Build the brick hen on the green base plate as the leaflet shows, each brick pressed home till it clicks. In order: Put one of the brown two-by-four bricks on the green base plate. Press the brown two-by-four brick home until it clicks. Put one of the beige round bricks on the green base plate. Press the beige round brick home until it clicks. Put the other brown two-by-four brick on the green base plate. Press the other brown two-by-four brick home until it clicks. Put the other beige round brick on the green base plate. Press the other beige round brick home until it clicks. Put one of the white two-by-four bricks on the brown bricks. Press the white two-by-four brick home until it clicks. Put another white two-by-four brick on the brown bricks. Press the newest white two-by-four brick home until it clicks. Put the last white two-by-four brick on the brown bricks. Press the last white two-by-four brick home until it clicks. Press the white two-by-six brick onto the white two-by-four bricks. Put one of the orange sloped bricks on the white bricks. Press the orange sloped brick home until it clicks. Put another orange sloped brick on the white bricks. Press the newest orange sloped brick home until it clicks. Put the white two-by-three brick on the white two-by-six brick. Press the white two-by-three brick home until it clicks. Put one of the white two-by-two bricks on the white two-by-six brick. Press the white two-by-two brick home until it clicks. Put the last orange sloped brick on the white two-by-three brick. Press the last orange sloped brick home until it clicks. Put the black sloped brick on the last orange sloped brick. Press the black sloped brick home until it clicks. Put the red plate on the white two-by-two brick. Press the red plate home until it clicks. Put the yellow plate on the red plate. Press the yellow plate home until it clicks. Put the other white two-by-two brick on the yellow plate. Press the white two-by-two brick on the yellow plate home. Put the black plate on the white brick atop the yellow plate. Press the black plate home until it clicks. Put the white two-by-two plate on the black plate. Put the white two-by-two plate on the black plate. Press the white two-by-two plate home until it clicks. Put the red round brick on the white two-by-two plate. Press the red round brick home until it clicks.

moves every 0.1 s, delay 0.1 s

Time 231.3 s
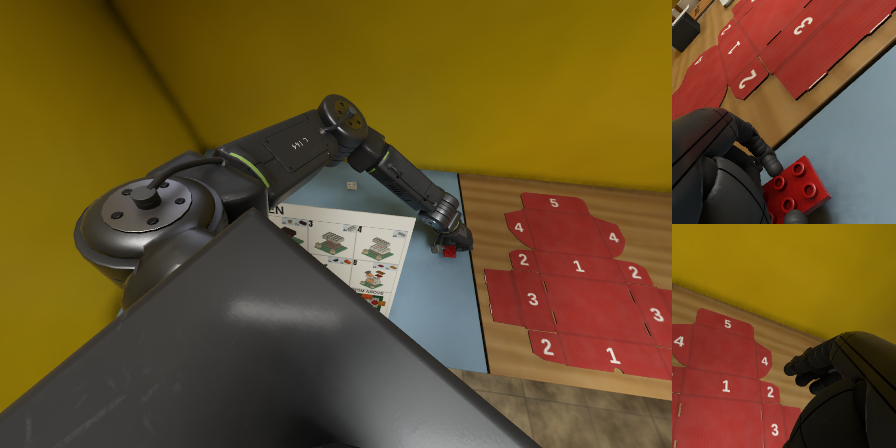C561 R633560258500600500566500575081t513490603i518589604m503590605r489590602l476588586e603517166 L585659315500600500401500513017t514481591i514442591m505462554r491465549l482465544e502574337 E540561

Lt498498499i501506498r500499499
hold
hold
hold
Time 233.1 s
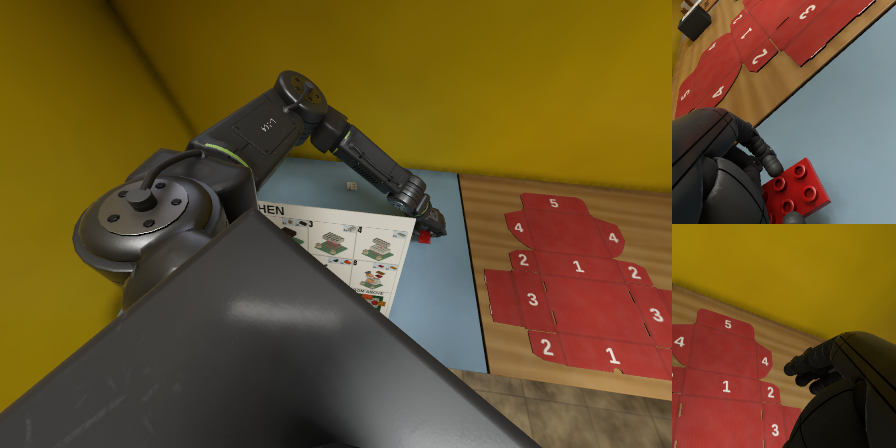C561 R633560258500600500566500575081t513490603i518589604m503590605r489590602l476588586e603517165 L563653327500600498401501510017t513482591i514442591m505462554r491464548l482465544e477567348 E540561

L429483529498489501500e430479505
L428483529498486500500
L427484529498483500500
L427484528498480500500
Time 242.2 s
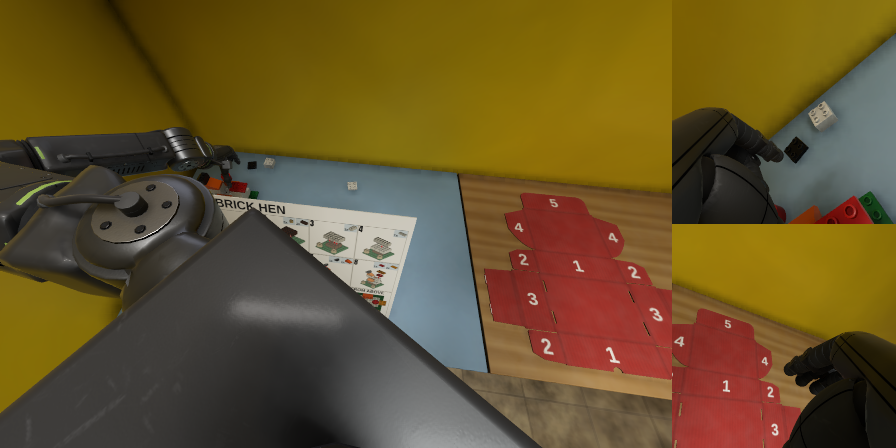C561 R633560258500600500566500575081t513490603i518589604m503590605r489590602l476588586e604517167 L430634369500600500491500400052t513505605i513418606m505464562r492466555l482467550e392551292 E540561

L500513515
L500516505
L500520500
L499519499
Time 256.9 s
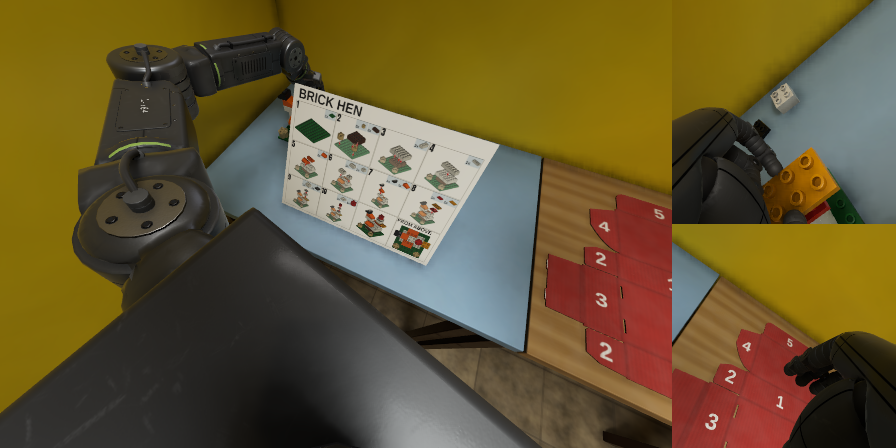C561 R633560258500600500566500575081t513490603i518589604m503590605r489590602l476588586e603517166 L489618417499599488455489411017t514481591i514441591m505462554r492465548l482465544e434557343 E540561

hold
L500500498499501500500
hold
L500500498
L500502499500500500500
L500504499
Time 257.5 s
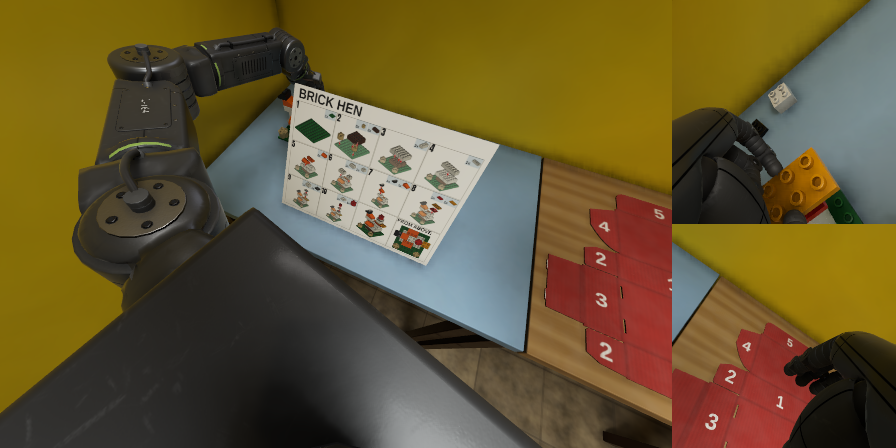C561 R633560258500600500566500575081t513490603i518589604m503590605r489590602l476588586e603517166 L489618417499599487455488412017t514481591i514441591m505462554r492465548l482465544e435557343 E540561

L500504499
L500503499
hold
hold
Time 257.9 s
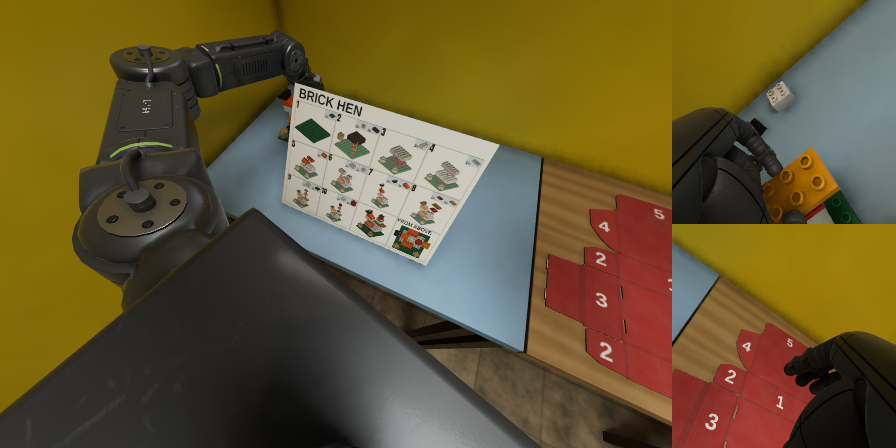C561 R633560258500600500566500575081t513490603i518589604m503590605r489590602l476588586e603517166 L490620417499599487455489412017t514481591i514441591m505462554r492465548l482465544e435557343 E540561

hold
L500500499t500499499i501503499
L500499499t500499500i500501500
Lt500501500i500499500
L500495499t500502500i500498500
L499480499t500503500i500497500
L499466501501500500500t500504500i500497500
L502468510504500500500t498508501i499492500m500501504r500500502l500501502
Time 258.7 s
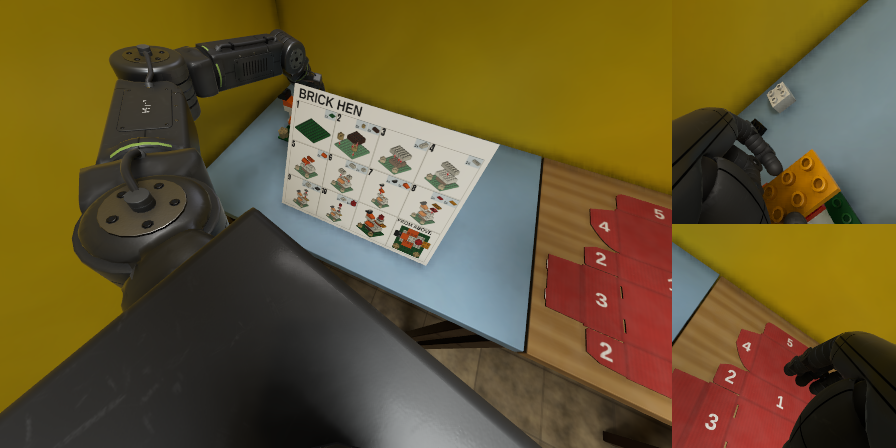C561 R633560258500600500566500575081t513490603i518589604m503590605r489590602l476588586e603517166 L490617417499599487455488412021t514484591i514439591m505462554r492465548l482465544e434556343 E540561

L506481520507500500500t499512506i499487506m500501506r500500503l500502503e513495506
L509494529509500499500t500514511i499484513m500501506r500501503l500501505
L510501532510500499500t500514512i499485512m500500504
L507505524508500500500t502510508m500500503r500500502l500500503
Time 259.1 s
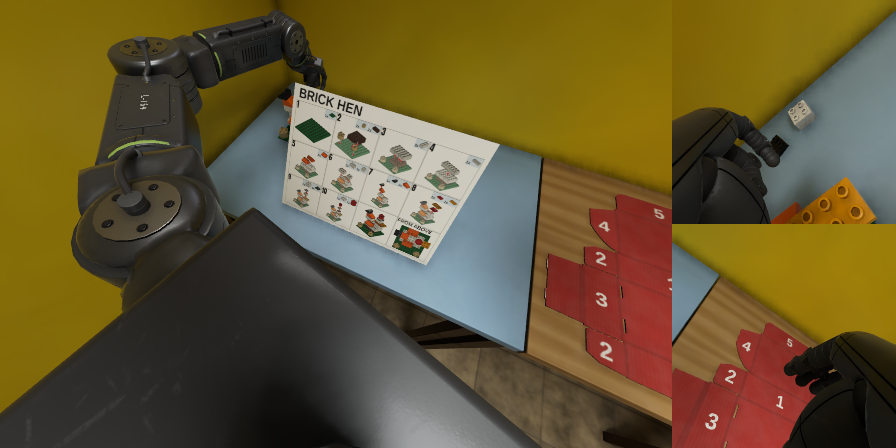C561 R633560258500600500566500575081t513490603i518589604m503590605r489590602l476588586e603517166 L491611422500600493455493411038t513495597i513425599m505463559r492465551l482467547e437555345 E540561

L503509514t500505503i500497502r500500502
L500516505503500500500t500502500
L500522501r500500502
L500522499
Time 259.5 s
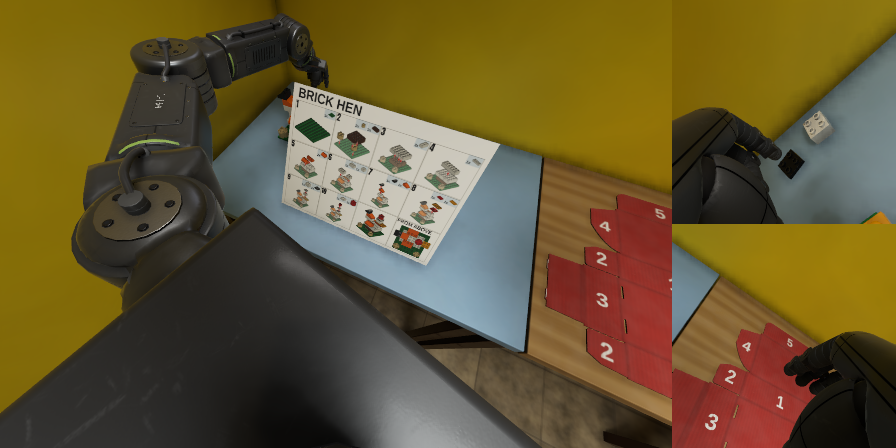C561 R633560258500600500566500575081t513490603i518589604m503590605r489590602l476588586e603517166 L493614429500600499455500411053t513505605i512416605m505463562r492466553l482467550e442557346 E540561

L500520499
Lt501499501r500501501
L498513500
L497495501t504498501
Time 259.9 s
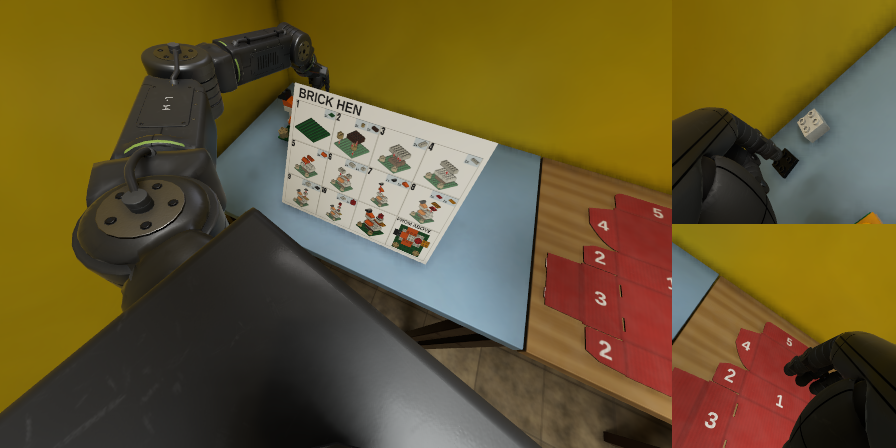C561 R633560258500600500566500575081t513490603i518589604m503590605r489590602l476588586e603517167 L494616430500600499455499411054t509507604i512416605m505463562r492466555l482467550e444558348 E540561

L495476498
L491469485t506499501
L489469471
L490480469t500501500
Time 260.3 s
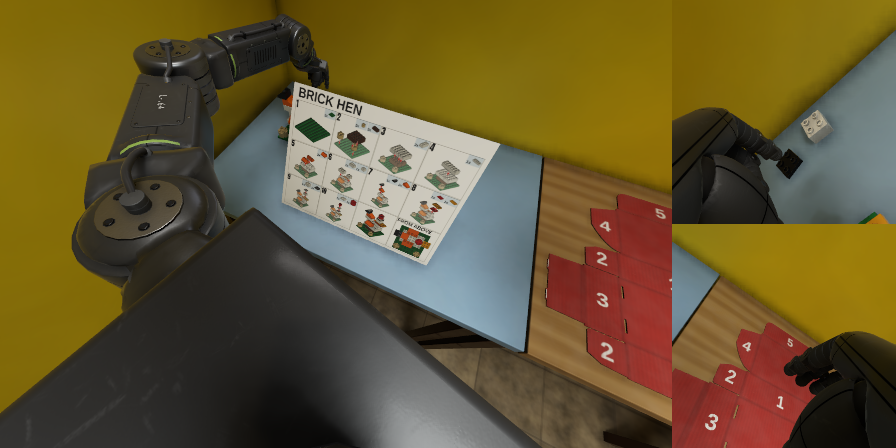C561 R633560258500600500566500575081t513490603i518589604m503590605r489590602l476588586e603517165 L492610426500600499455499411053t514505605i512416605m505463562r492467555l482467550e437555344 E540561

L494489478t498500500
hold
hold
hold
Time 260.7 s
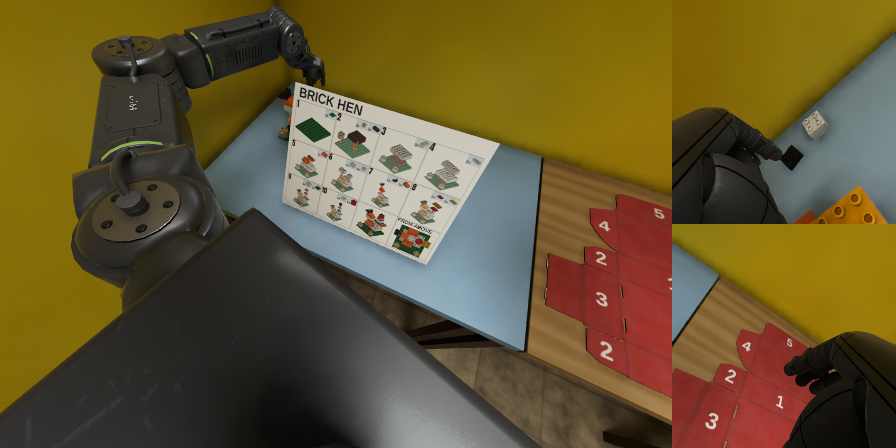C561 R633559258500600500566500575081t513490603i518589604m503590605r489590602l476588586e603517166 L491607421500600500455500411053t513506605i512416605m505463562r492467555l482467550e432554343 E540561

hold
hold
hold
L499498499
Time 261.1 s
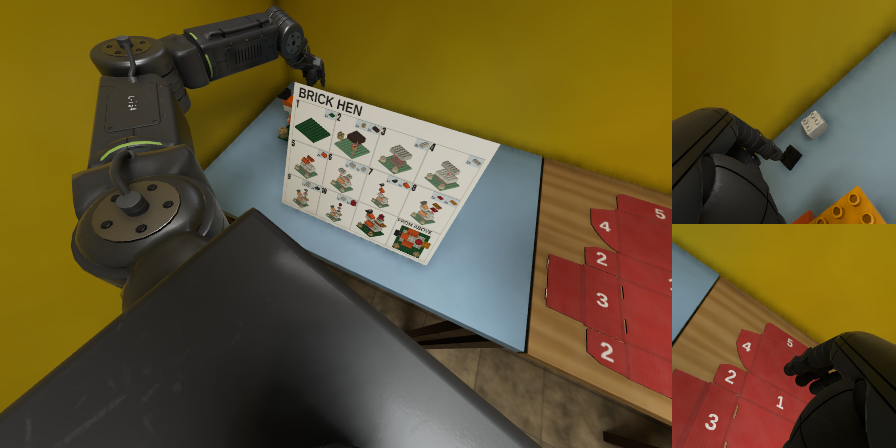C561 R633560258500600500566500575081t513490603i518589604m503590605r489590602l476588586e603517166 L491607421500600500455500411053t513505605i512416605m505463562r492467555l482467550e432554342 E540561

hold
L499498499
hold
L499499498
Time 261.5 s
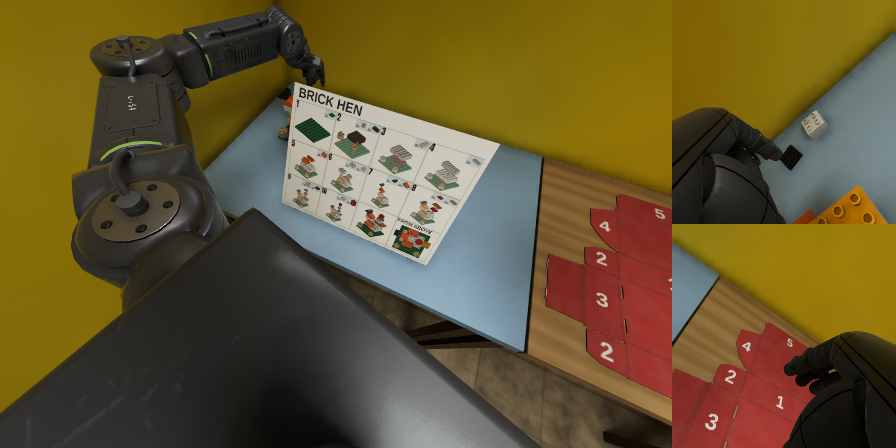C561 R633560258500600500566500575081t513490603i518589604m503590605r489590602l476588586e603517166 L490606421500600500455500411053t513505605i512416605m505463562r492467555l482467550e432554342 E540561

hold
hold
hold
Lm500500501
Lt500501500i502498500m500499510
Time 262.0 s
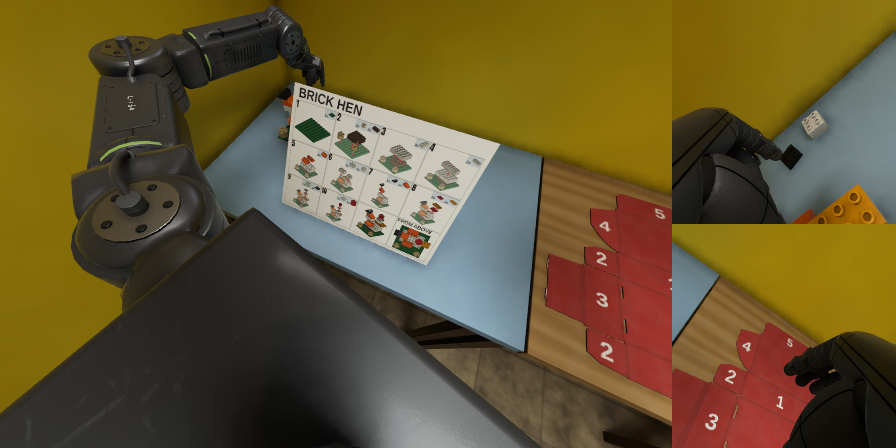C561 R633560258500600500566500575081t513490603i518589604m503590605r489590602l476588586e603517166 L490606420500600500455500411053t513505605i512416605m505463562r492467555l482467550e432554342 E540561

Lt500503499i505496499m499489528
Lt500504499i506495499m499463540
Lt500504499i505495499m500451531
Lt500503499m501460514
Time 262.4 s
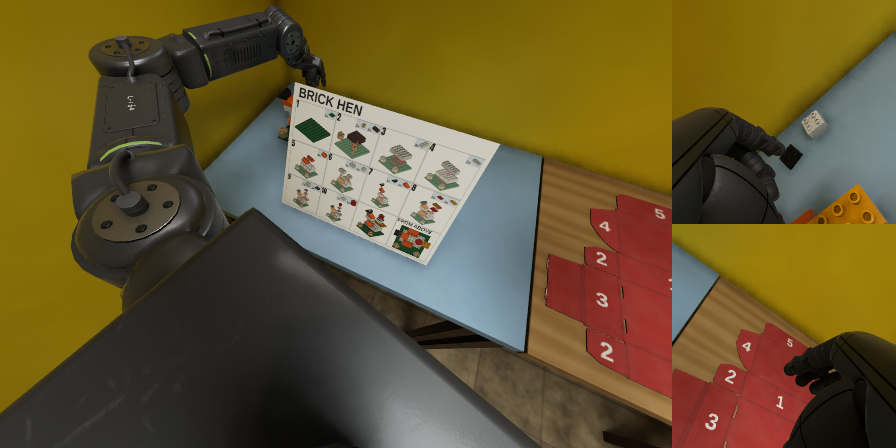C561 R633560258500600500566500575081t513490603i518589604m503590605r489590602l476588586e603517166 L490607420500600500455500411068t513508604i518413605m504443600r492467555l482467550e432554342 E540561

Lm501478501
hold
hold
R499498499 L500498499e502495502
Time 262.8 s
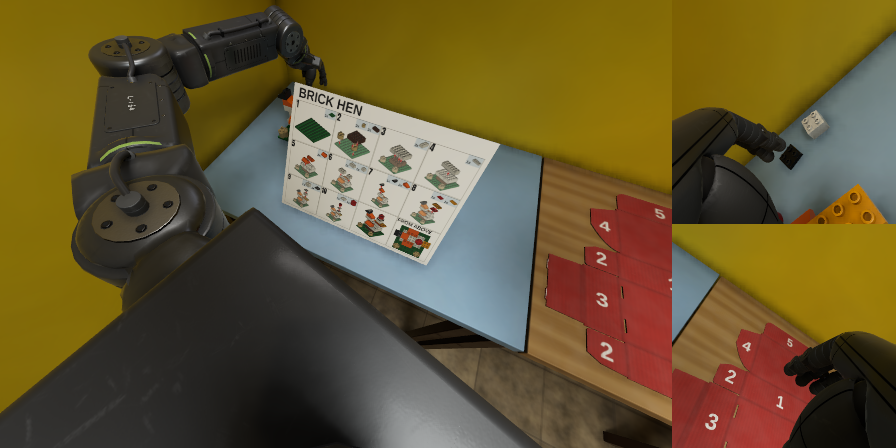C561 R633560258500600500566500575081t513490603i518589604m503590605r489590602l476588586e603517166 L490607420500600500455500411081t513510603i519412605m505411605r492467555l482467550e432554342 E540561

R499494499e500493501 L500493499e502491501
R500487499e500486501 L500486499e502485501
R500478498e500479501 L499477499e501480501
R500470498e499473501 L499469499e501475500
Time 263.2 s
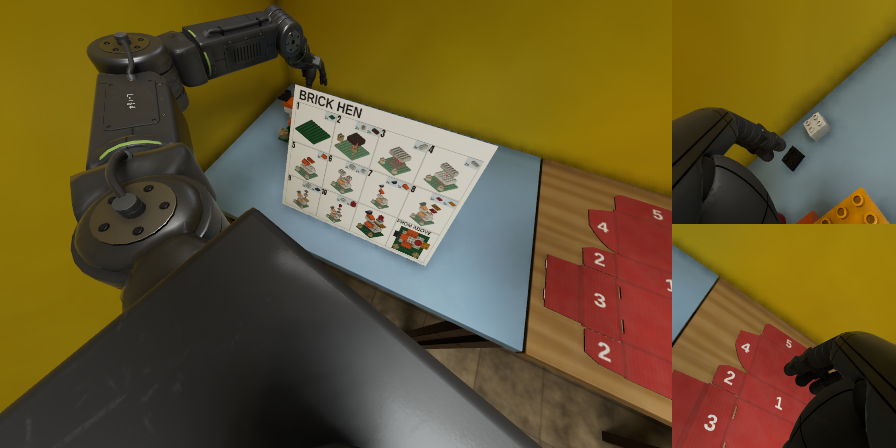C561 R633559258500600500566500575081t513490603i518589604m503590605r489590602l476588586e603517166 L490606420500600500455500411081t513511603i519412605m505411605r492467555l482467550e432553342 E540561

R499469498e500471501 L499468499e501473500
R499468498e500470501 L500468498e501471501
R499469499e500470501 L500469499e501471501
R500472499e500471501 L500471499e501472501
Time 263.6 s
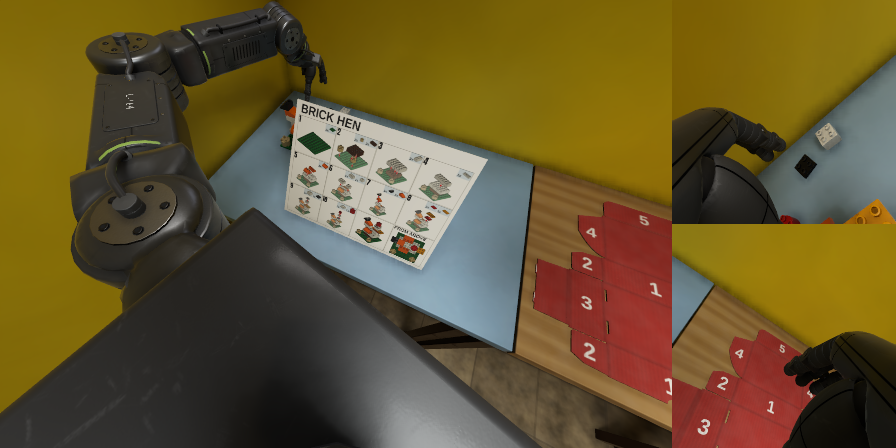C561 R633558258500600500566500575081t513490603i518589604m503590605r489590602l476588586e603516166 L490605420500600500455500411081t513511603i519412605m505411605r492467555l482467550e432553342 E540561

R500473499e500472501 L500472499e501473501
R500474498e501473501 L500474499e501474501
R500472498e501472501 L500472499e501472501
R499471498e501471501 L500471499e501471501
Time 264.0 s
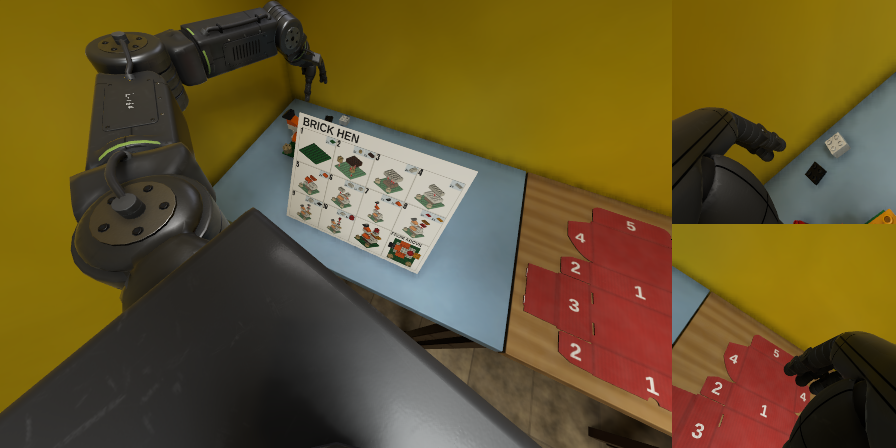C561 R633558258500600500566500575081t513490603i518589604m503590605r489590602l476588586e603516166 L490605420500600500455500411081t513511603i519412605m505411605r492467555l482467550e432553342 E540561

R499472499e501470501 L499471498e501471501
R499476499e501471501 L499476498e502472501
R499484499e501479501 L499483498e502480501
hold
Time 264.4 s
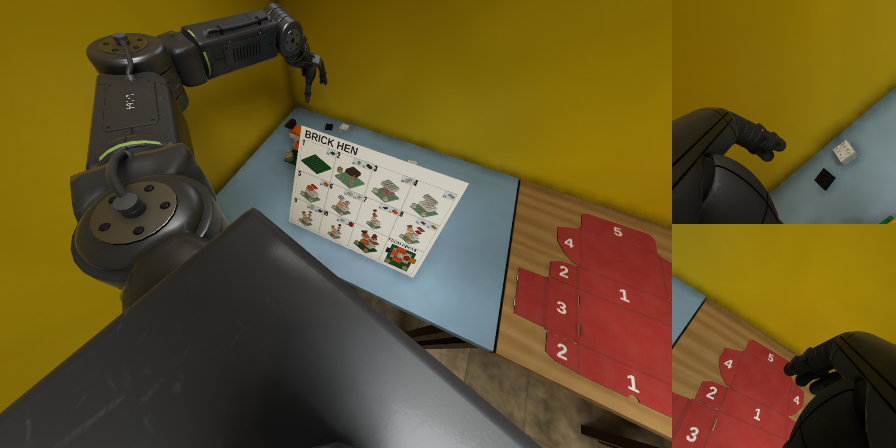C561 R633559258500600500566500575081t513490603i518589604m503590605r489590602l476588586e603518166 L490606420500600500455500411081t513511603i519412605m505411605r492467555l482467550e432554342 E540561

L500496499
hold
hold
hold
R500499498 L485501489499488498500t500496501i501501500m500502500
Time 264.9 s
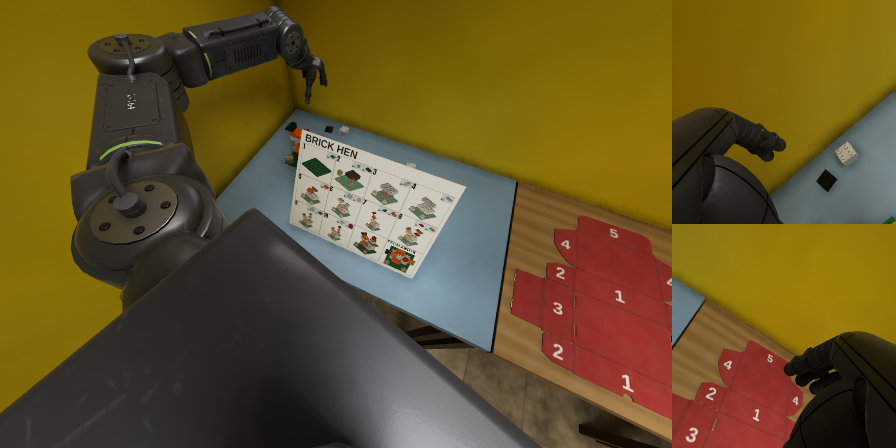C561 R633560258500600500566500575081t513490603i518589604m503590605r489590602l476588586e603517166 L490607420500600500455500411081t513511603i519412605m505411605r492467555l482467550e432553342 E540561

L471504479499477496500t500489501i501507500m500507500
L460507470499467494500t500484501i500512500m500513500
L455507467499464493500t500487500m500513500
L454507466499462493500t500494500i500510500m500512500
